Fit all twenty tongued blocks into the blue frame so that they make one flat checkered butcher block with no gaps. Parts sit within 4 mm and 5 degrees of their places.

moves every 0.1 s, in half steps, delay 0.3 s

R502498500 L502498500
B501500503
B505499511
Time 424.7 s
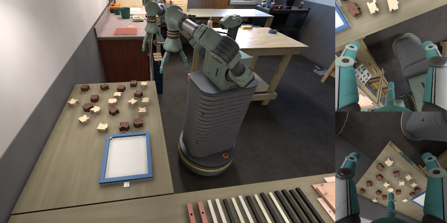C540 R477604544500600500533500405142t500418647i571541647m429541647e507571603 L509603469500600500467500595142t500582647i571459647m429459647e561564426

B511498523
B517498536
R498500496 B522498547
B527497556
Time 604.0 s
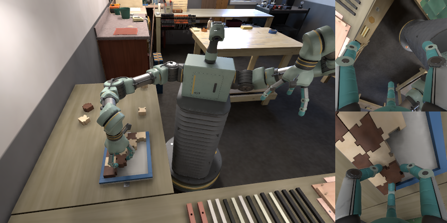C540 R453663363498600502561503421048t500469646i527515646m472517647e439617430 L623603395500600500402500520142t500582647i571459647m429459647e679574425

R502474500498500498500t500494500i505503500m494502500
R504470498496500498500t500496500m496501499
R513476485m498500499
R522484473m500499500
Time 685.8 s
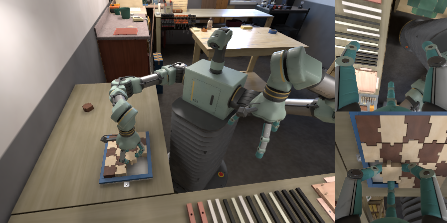C540 R464660364497600500537501593043t500470647i529517647m478512646e448616431 L574603348500600500425500566142t500582647i571459647m429459647e637574346

R500520504500500498500
R500522504
R500518504
hold
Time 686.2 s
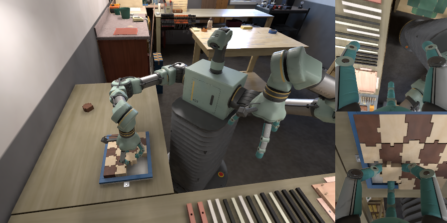C540 R464661364497600499536502593043t500470647i529517647m478512646e448617432 L574603348500600500425500566142t500582647i571459647m429459647e637574346

hold
hold
R498506502t501511496i489490496m505497498
R498500502t500504499i496496499m502499499
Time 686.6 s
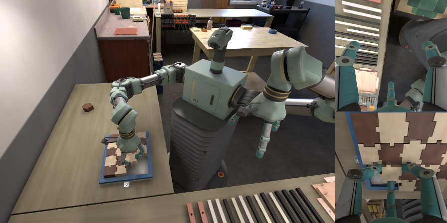C540 R464663365497600499536501593043t500470647i528517646m478512646e448618432 L574603348500600500425500566142t500582647i571459647m429459647e637574346

R500498502t500499500i501500500m499500500
R500496502t500498500i502500500m498501500
R500490504t500496500i503501500m497501500
R500482504500500498500t500496500i504501500m496502500
R500474502500500496500t500493500i507503500m491505500
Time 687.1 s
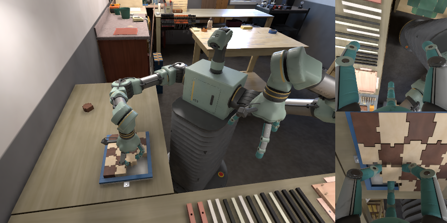C540 R464663364498600500536501593045t500469647i529518646m477513646e448618431 L574603348500600500425500566142t500582647i571459647m429459647e637574346

R504470496t500495500i504502500m492505500
R513478483i501500500m494504501
R520486471
R522494467
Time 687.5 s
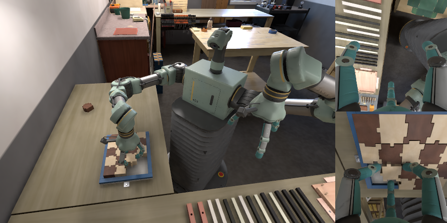C540 R463661364499600500537500593055t500464647i533520646m472515646e448617432 L574603348500600500425500566142t500582647i571459647m429459647e637574346

R520498473i499499500
R513502485
R506506496
R502514502
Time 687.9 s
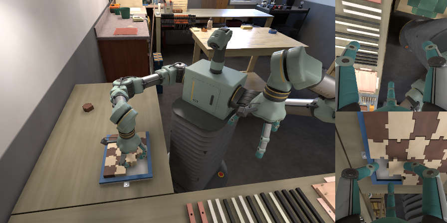C540 R466658360500600500536500593063t500461647i535520646m466519647e452614427 L574603348500600500425500566142t500582647i571459647m429459647e637574346

R500520506
R498526506
R498528506
R498526504
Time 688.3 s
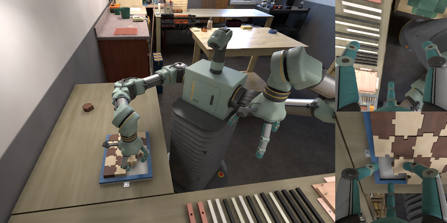C540 R468660358500600500536500593062t500461647i534520646m466519647e453615425 L574603348500600500425500566142t500582647i571459647m429459647e637574346

R500520504i501501501
R500520504500500498500
Ri502501503
R500518502
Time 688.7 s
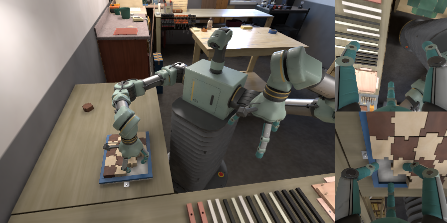C540 R468663358499600500536500593061t500461647i533519645m466519647e453617426 L574603348500600500425500566142t500582647i571459647m429459647e637574346

Ri503502504
Ri504503504
hold
R500510502i504503505
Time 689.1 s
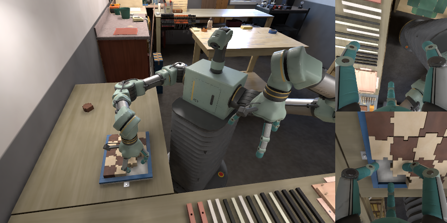C540 R467663359499600501537499593061t500461647i532518644m466519647e453617426 L574603348500600500425500566142t500582647i571459647m429459647e637574346

R500496502i505503505
R498482506e495502508
R491470513496502496500i505503503
R474464534496506498500i504503501
R454464561498512500500i499499498
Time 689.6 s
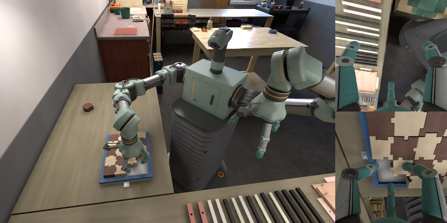C540 R468663358499600501536499593061t500461647i532519647m466519647e454617425 L574603348500600500425500566142t500582647i571459647m429459647e637574346

R428474591498518500500i497498497
R408486614500522500500
R395494627500526498500
R393498631500526498500e437510624
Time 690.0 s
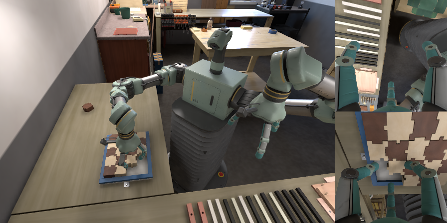C540 R464658362500600500539500592064t500461647i537521649m466519647e450615430 L574603348500600500425500566142t500582647i571459647m429459647e637574346

R393498631500528500500e447512625
R393498631500526500500e457510625
R393496633502526500500e466506624
R393498633502526500500
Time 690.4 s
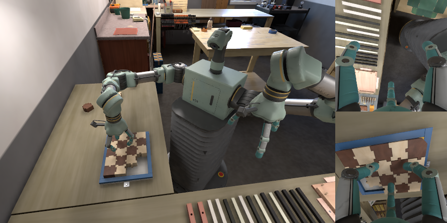C540 R447657382500600500552500586062t500461647i534519647m466519647e437615450 L574603348500600500425500566142t500582647i571459647m429459647e637574346

R391498633500528500500
R391500631500528500500
R391498631500528500500
R393496631502526500500
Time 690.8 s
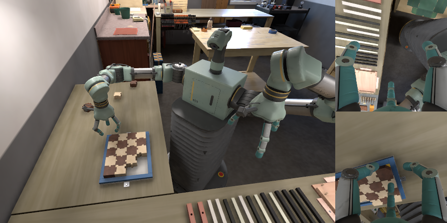C540 R429657404500600500564500576062t500461647i534519647m466519647e431617472 L574603348500600500425500566142t500582647i571459647m429459647e637574346

R393496631502526502500
R393498631500526502500
R393502629500526502500
R395506627500526500500
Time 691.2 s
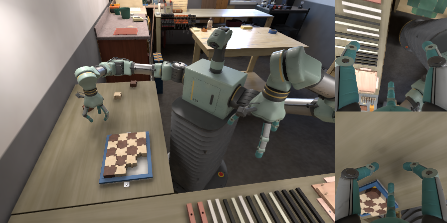C540 R410657426501600500576500565062t500461647i534519647m466519647e430616492 L574603348500600500425500566142t500582647i571459647m429459647e637574346

R408514612500524500500
R428522589500520500500
R454522561502512502500
R476518532502506502500
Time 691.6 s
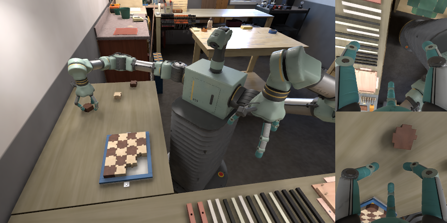C540 R391657448500600500585500552062t500461647i534519647m466519647e431615504 L574603348500600500425500566142t500582647i571459647m429459647e637574346

R491508513
hold
hold
hold
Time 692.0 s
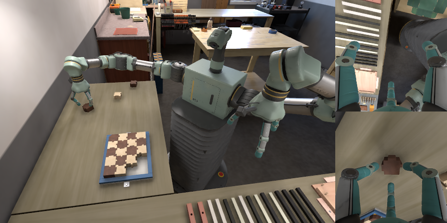C540 R381661461501600500590500544062t500461647i534519647m466519647e432616508 L574603348500600500425500566142t500582647i571459647m429459647e637574346

hold
hold
R506496498
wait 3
R504502500
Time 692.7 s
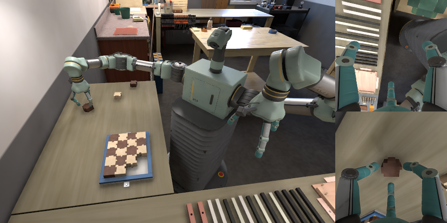C540 R380662461500600500590500544062t500461647i534519647m466519647e432616508 L574603348500600500425500566142t500582647i571459647m429459647e637574346

R504506500500502500500
R504518500
R504524500
R504524500
